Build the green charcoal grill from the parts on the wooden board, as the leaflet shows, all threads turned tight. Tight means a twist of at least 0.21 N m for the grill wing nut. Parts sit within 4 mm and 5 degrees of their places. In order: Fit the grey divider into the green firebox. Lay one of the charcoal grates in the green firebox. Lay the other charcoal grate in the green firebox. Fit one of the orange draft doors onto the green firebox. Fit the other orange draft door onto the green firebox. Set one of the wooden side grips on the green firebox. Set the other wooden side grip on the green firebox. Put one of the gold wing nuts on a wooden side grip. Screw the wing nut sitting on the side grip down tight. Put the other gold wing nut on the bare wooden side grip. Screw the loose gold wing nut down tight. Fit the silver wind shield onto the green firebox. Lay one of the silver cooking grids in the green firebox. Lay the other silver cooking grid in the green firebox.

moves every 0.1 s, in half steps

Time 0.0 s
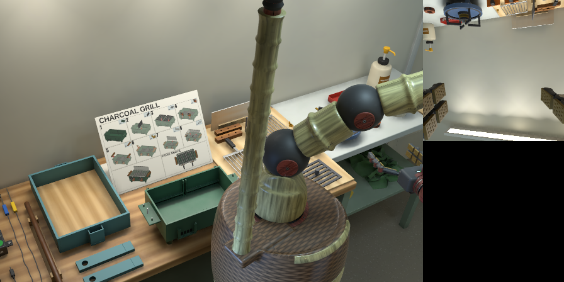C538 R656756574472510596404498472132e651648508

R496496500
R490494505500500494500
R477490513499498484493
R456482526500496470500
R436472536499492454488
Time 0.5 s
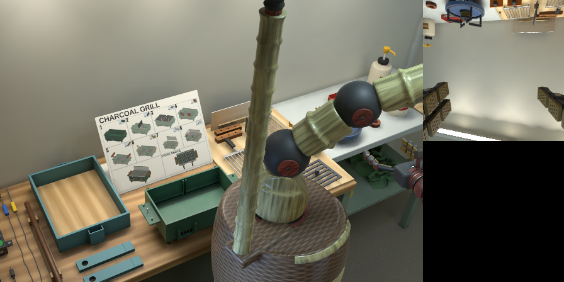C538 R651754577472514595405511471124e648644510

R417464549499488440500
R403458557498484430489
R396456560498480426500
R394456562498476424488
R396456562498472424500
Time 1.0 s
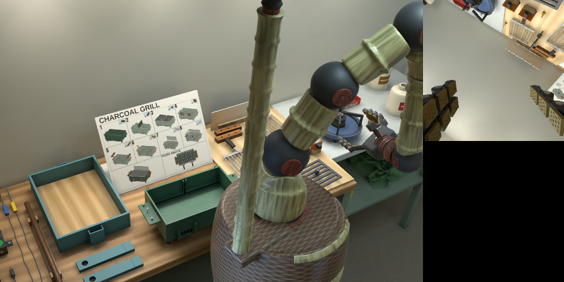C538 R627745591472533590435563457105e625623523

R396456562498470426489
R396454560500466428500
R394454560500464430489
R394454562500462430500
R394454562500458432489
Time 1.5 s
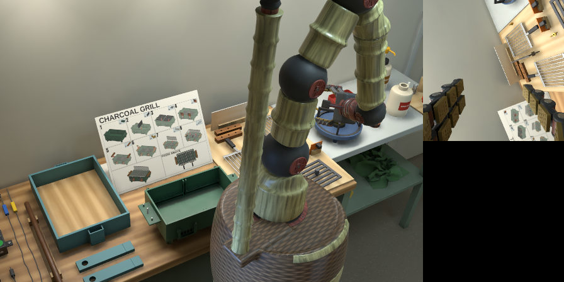C538 R601735607473552581498584446089e587606528

R396454560500456436500
R403454557499456440500
R405454555499454442493
R403452557499450444500
R399452558499446444489
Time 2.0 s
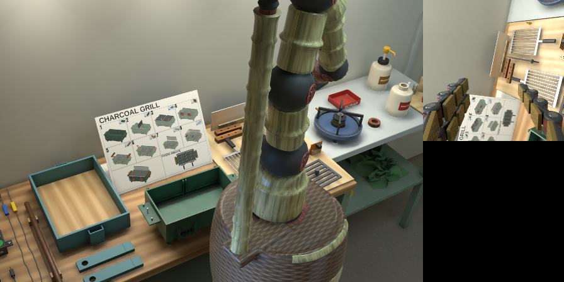C538 R576725621474567569560567457075e562600514

R396452562499444446500
R396454562499440446489
R398452562499438450500
R398452562499436452489
R398452562498436456500
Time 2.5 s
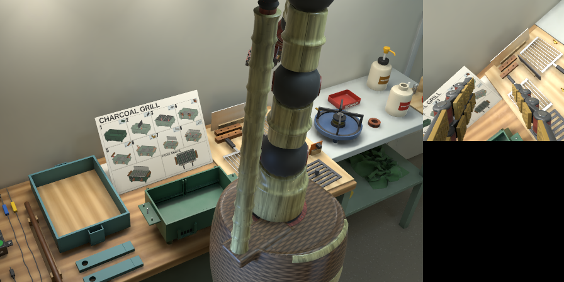C538 R550714637476581554596529500056e560599513

R398454560496436458490
R405456555496438462500
R415460547498442468494
R432468536499452478500
R450476525499464486500
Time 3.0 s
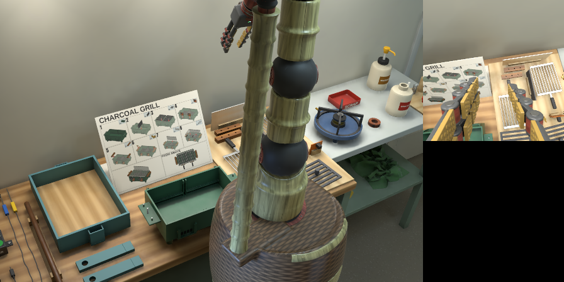C538 R529706649478589540589502545046e559600527

R471484514498478492500
R486490505500488496500
R494494500
hold
hold
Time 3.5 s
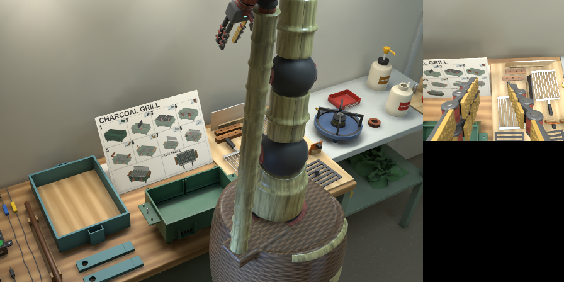C538 R526704651477590538585500552046e558600530

hold
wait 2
R502496496
R502494494
hold
hold
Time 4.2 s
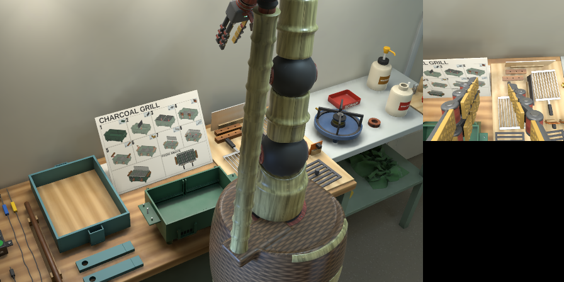C538 R526704651477590538586500552046e558600530

hold
hold
B499498500
B497493500
B493484500
B489475500
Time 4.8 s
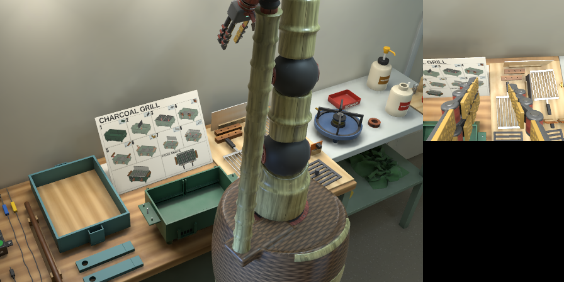C538 R529704651478590538586500552046e561600531

B486466500
B484460500
B481455500
B480452499
B480452499
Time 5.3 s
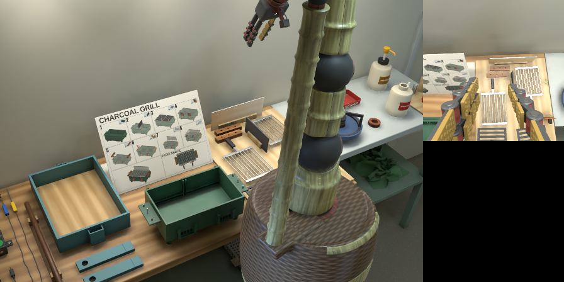C538 R553704659477590538586500552046e581600537

B481454500
B482457500
B484462500
B487470500
B491479500
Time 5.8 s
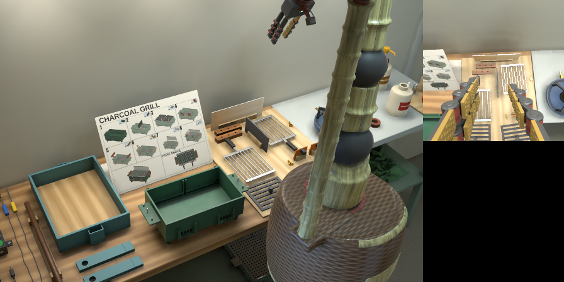C538 R573704665477590537586500552045e602600544

B495488500
R494496494
hold
hold
hold
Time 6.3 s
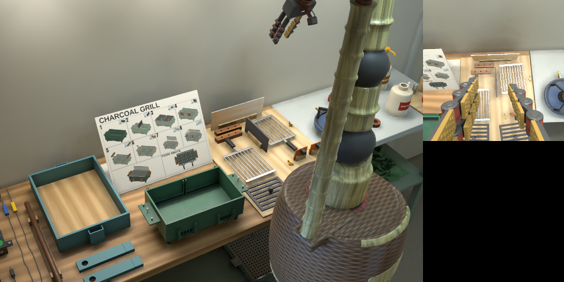C538 R573704665477590538586500552046e605600544

hold
hold
hold
hold
hold
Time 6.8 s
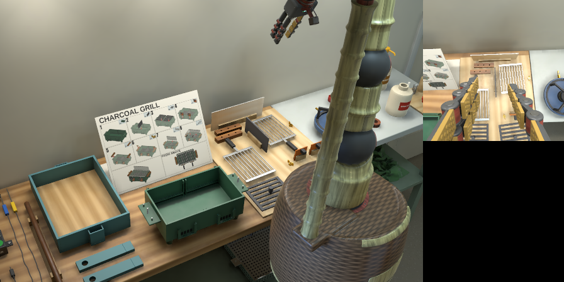C538 R574704665477590538586500552046e605600544

R500498496
R500504496e500508506
R502512496e500518506
R502522496e498528506
R502530498e498536506
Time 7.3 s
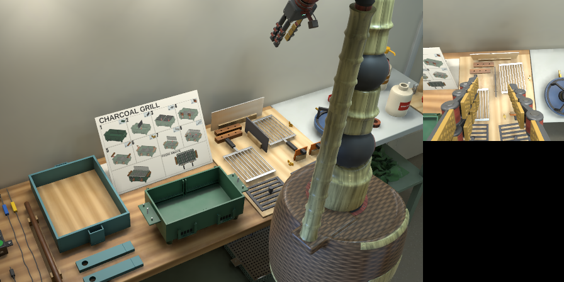C538 R575708665477590538586500552046e605603544

R500538498e498542506
R500546496e498546508
R500552496e497546510
R500550496e497546510
R500544498e498546508
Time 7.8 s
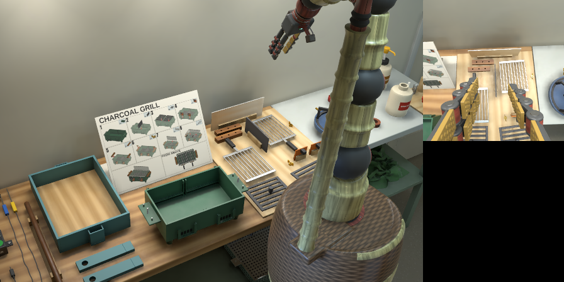C538 R574721665477590538586500552046e605614545

R500538498e498546504
R500538496e500546504
R500540496e498546504
R500542496e498546506
R500542498e498546506
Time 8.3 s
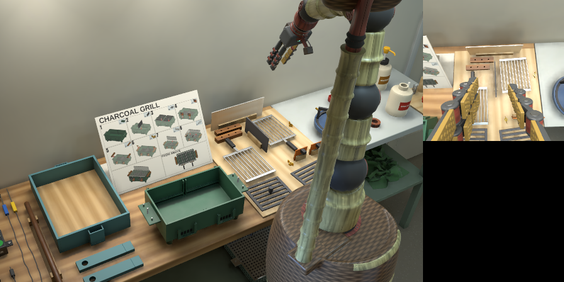C538 R574732665477590538586500552045e605625545

R502542498e498546506
R502540498e500546506
R502540496e500546504
R500542496e498546506
R500542496e498546506
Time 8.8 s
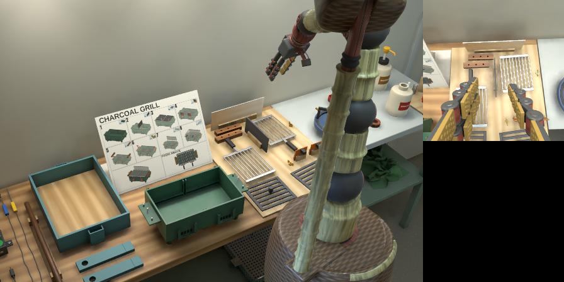C538 R575743665477590538586500552046e605637545

R500542498e498546506
R500540498e498546506
R500542498e498546506
R500540496e498546504
R500542496e500546504
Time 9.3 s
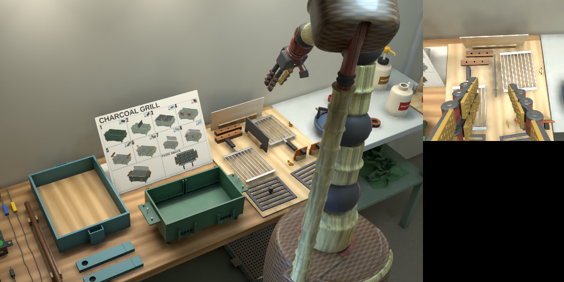C538 R574754665477590538586500552046e605648545

R500542496e500546506
R500542498e498546506
R500540498e500546506
R502540498e500546506
R502540498e500546504
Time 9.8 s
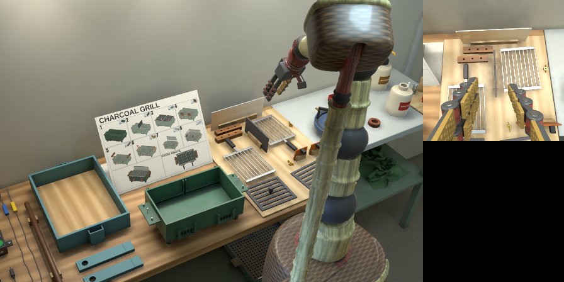C538 R574765665477590538586500552046e605659545

R500542496e500546506
R500542496e498546506
R500540498e498544504
R500538498e500546504
R500532498e500546502
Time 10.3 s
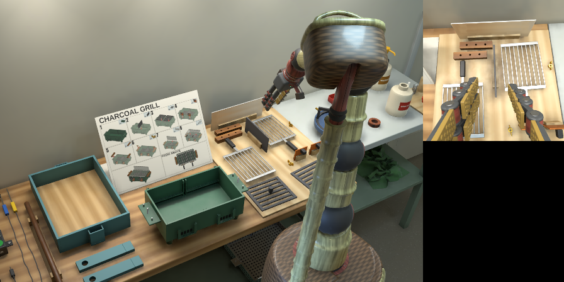C538 R574776665477590538586500552046e605671545

R500526496e500540500
R500516498e500528502
hold
R500500498
hold
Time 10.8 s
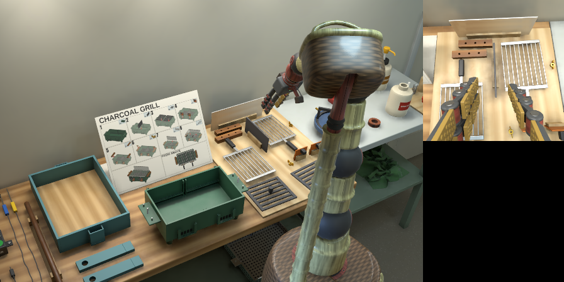C538 R574779665477590538586500552046e605676544

hold
hold
R500502498
R500522504
R495544510
R493566516
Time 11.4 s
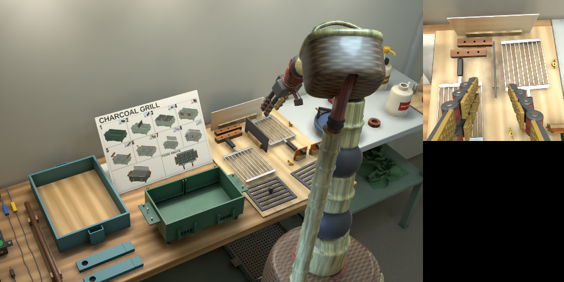C538 R574784666477590538586500552046e605677548

R491576518
R491590522
R489594523500502500500
R491580520
R493552514
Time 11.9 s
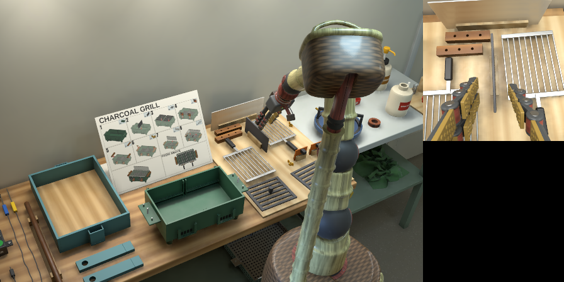C538 R571806672478590537586500551046e602682564

R498522506
R498506498
hold
hold
hold
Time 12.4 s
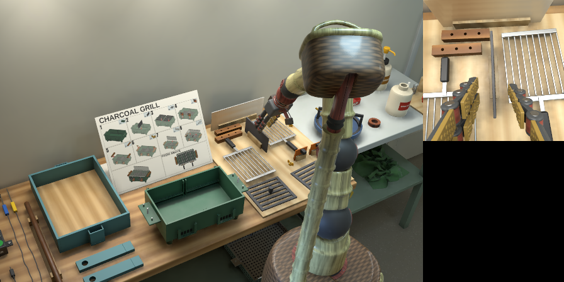C538 R571809673478590537586500551046e601683566

R496512506500500500470
R491526512
R489542517
R487544519
R489540517
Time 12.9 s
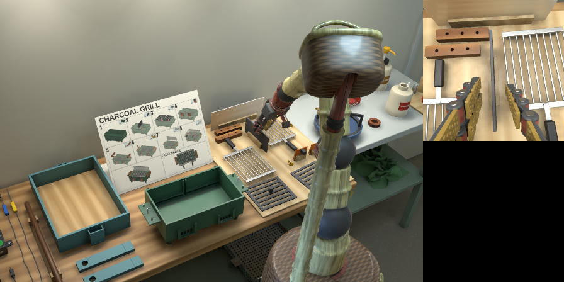C538 R569817677478590537586500551034e599686573

R491530512
R496514504
hold
hold
R500496498502500498485
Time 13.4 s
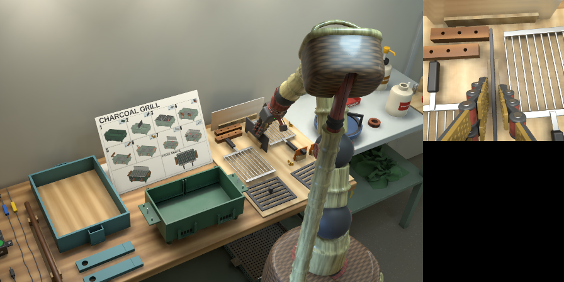C538 R567821679478590537586500551016e598688577

hold
R500498498
hold
hold
hold
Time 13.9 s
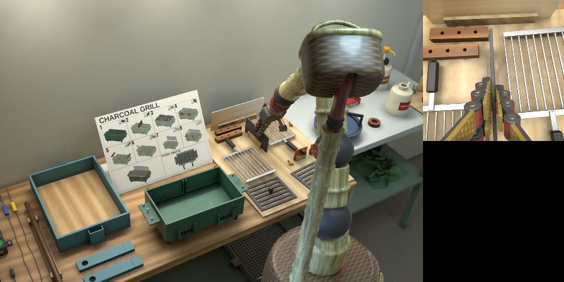C538 R567821679478590538586499551005e598688577

hold
hold
hold
hold
R500478498
R500458496
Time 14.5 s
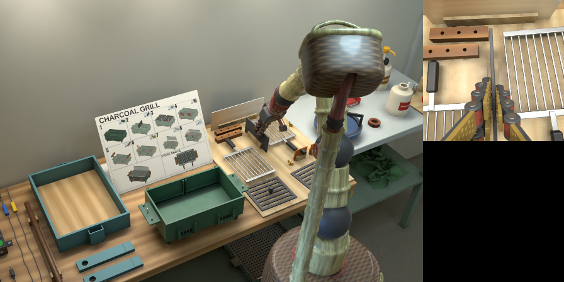C538 R567821679478590537586499551005e598688577

R496420494
R491394483
R472384460
R452394435
R431424410
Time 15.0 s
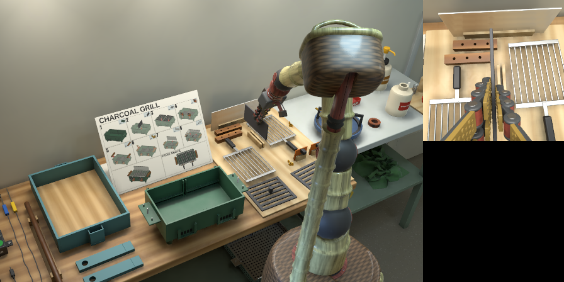C538 R563799672479590538586499551005e600680560

R420450395500500502500
R414476387
R414484385
R416490383
R418490383500500502500
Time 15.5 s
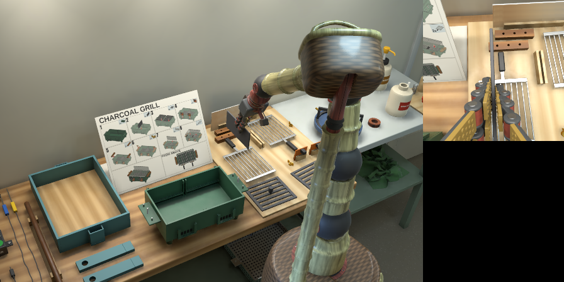C538 R542793645479590538586499550005e601676540

R420492381
R423492378498500502500
R427494376
R431494374498500502500
R437494370
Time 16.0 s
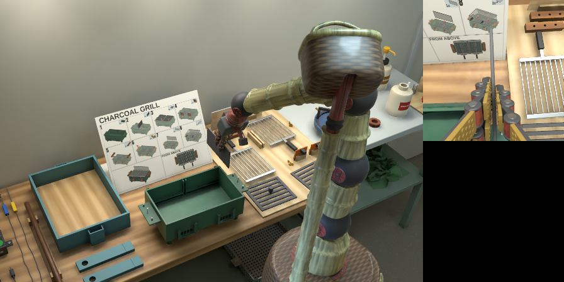C538 R524792615480590539587498549005e605675530

R441494369
R447494369
R451496369498500502500
R459498378
R464502392498500502500
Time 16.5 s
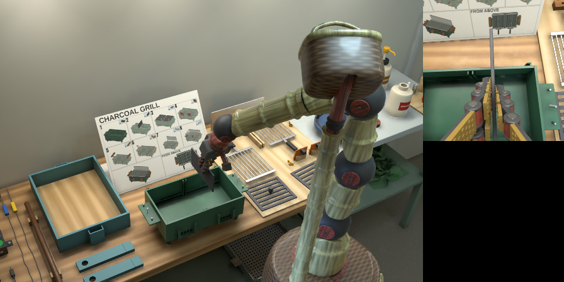C538 R510792584480590539587498549005e609676527

R475504414
R481504437
R490502461
R495500480
R500498492
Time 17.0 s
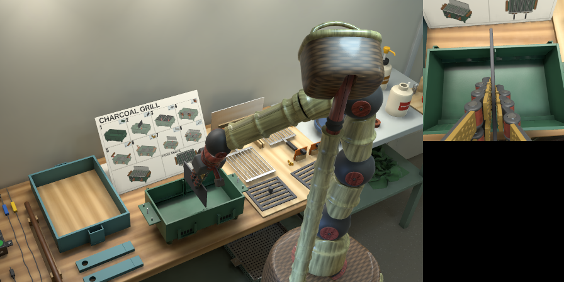C538 R505793570479590538587499549005e607676527

hold
R504496498
hold
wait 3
R506494502
hold
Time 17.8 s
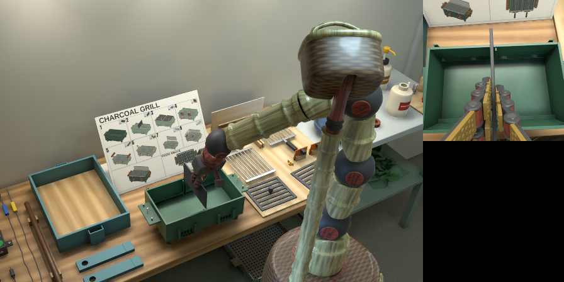C538 R506794570479590538587499549005e607676527

hold
hold
R504500502
R504506506502500502500
R506510506
R504506502
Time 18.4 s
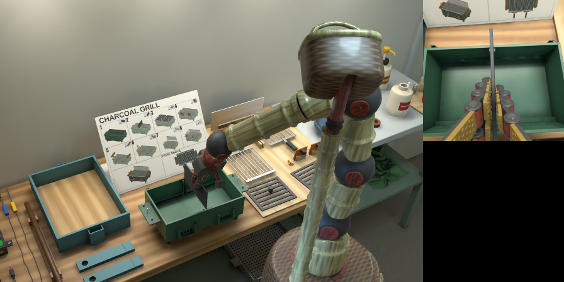C538 R506796571479590539587500549005e606676527

R500500498
R498498496
R500498498
R504500500
hold
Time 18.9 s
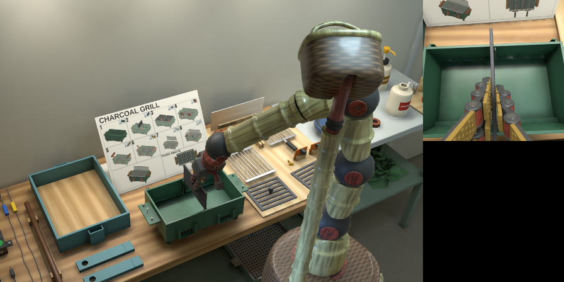C538 R506797571479590539587500549005e605676527

hold
hold
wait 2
R504510498
R504528498
R504548500
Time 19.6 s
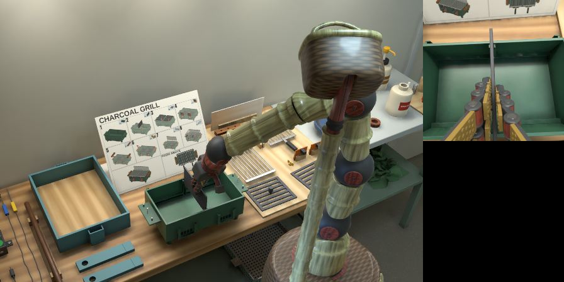C538 R506802570479590539587500549005e603676528

R502554500498500500500
R504554498
R504546498
R506532498
R504520500500500502514
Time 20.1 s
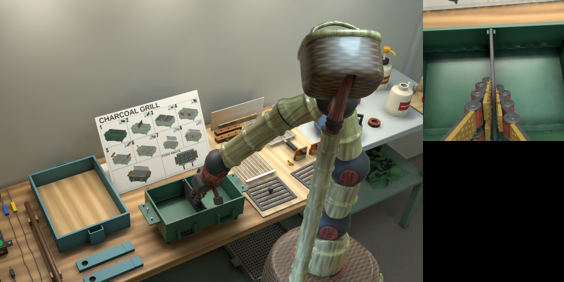C538 R506814570479590538587500549005e594678530

hold
hold
hold
hold
hold
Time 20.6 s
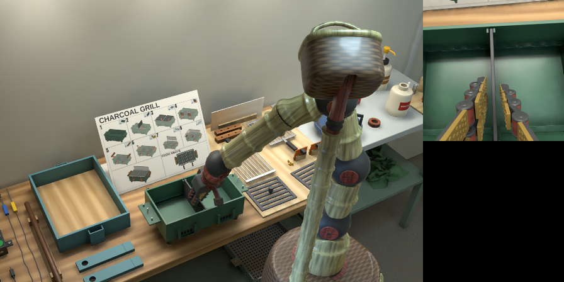C538 R506815571478590537587501549020e593678530

hold
hold
R504482498
R504462498
R504430500
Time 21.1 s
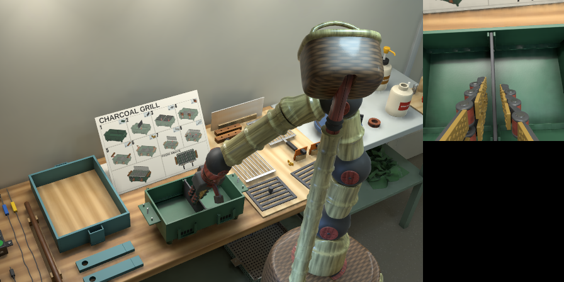C538 R506810570478590537587501549020e595678529

R508412502
R531416514498504500500
R561438527494506502505
R592474543490510507500
R611500552485512511508
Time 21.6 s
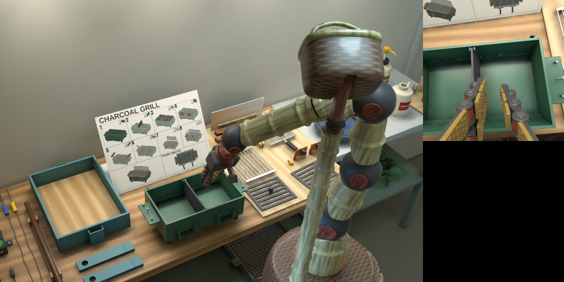C538 R519797577477591534589507545020e615676524

R621518555483514511500
R621520555487514509510
R621522557492516506500
R623522557498516500505
R623522559502518496500
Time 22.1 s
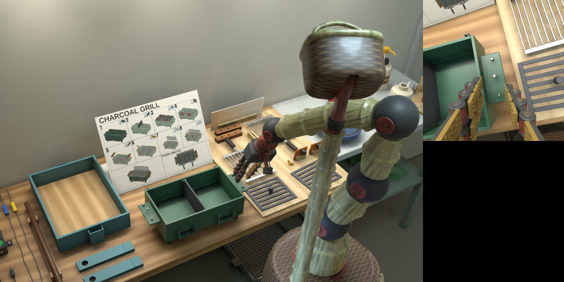C538 R548802590474592528593516533034e625678510

R625524559504520492503
R627524559505520490500
R627524559507520488503
R627522557507520486500
R627524557507522486503
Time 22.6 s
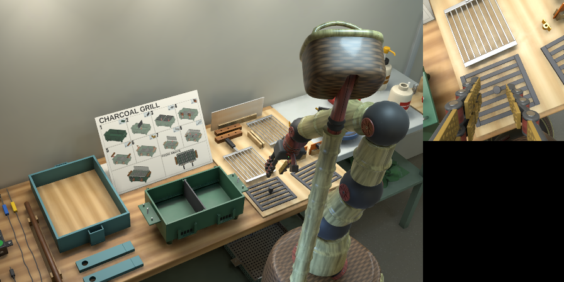C538 R578808605485592535598509518040e617679504

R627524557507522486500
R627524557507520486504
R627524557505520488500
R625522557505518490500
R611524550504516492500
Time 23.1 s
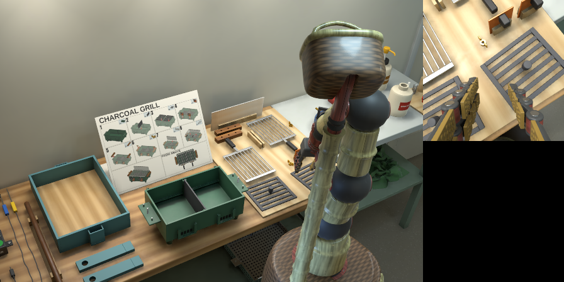C538 R608815619498592540600502502046e608677516

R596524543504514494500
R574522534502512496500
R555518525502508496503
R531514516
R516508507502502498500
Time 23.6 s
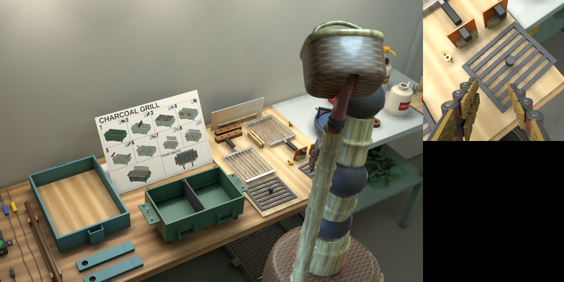C538 R621820626502591541600500495046e609678530

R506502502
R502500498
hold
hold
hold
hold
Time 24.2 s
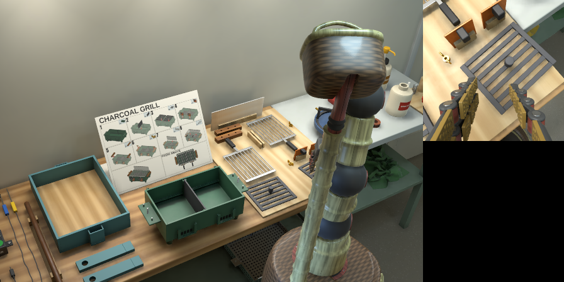C538 R622820626503591542600500495049e609678531

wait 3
R500498498
hold
hold
R506496502
R512494507
R516494509e502504506
R516494509
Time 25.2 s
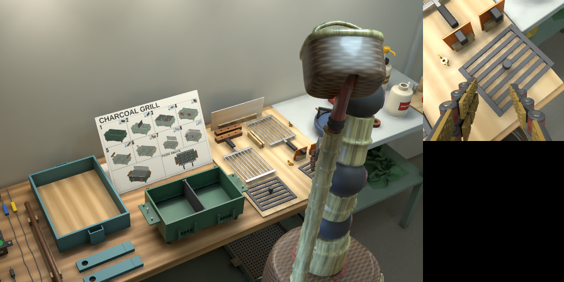C538 R623820627502591542600500495049e609678531

R516494509
R515492511500500500500
R521496515
R527498522
R525502523
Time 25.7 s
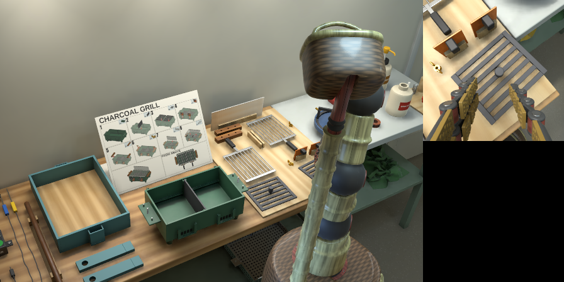C538 R628819632502591542600500495049e610679535

R519506517
R511504511
R506500504
hold
R500498496
